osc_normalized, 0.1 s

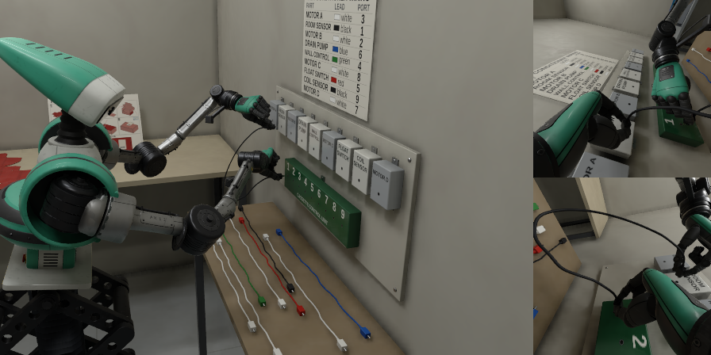R 657 204 975, 71 22 -67, 0 95 31, 2, tips 16 35 124, 17 58 125, 6 45 63, -10 43 56, -22 42 51. L 658 276 1126, 70 -36 -62, 0 86 -50, 1, tips 16 -36 124, 16 -59 125, 7 -45 63, -10 -43 56, -22 -42 51. Base. Camera 143 -1232 1522, 30 89 -34, 95 -32 1

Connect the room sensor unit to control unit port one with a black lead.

[0.000, 0.000, 0.000, 0.000, 0.000, 0.000, 1.00, 0.000, 0.000, 0.000, 0.000, 0.000, 0.000, 0.000, 0.000, 0.000, 0.000, 0.000, 0.000, 0.000, 0.000, 0.000, 0.000, 0.000, 0.000, 0.000, 0.000, 0.000, 1.00, 0.000, 0.000, 0.000, 0.000, 0.000, 0.000, 0.000, 0.000, 0.000, 0.000, 0.000, 0.000, 0.000, 0.000, 0.000, 0.000, 0.000, 0.000]
